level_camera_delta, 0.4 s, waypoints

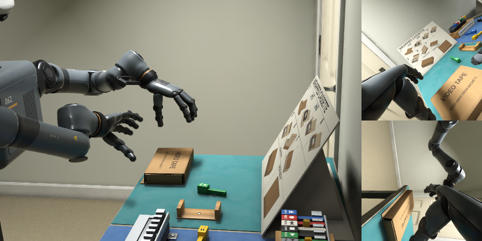R -148 444 1231, 75 64 18, -7 -19 98, 96, tips 17 -32 110, 31 125 111, 6 126 112, -20 126 108. L -41 431 1398, 21 97 -12, -89 24 39, 87, tips 17 5 124, 28 -98 125, 6 -99 125, -17 -99 121. Camera 560, -2 30 95, 100 5 0

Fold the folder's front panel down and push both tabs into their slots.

R516480455501509506500t500500500i500500500m500501500r500500500 L498476548494515480501t500501500i500501500m500500500r500500500
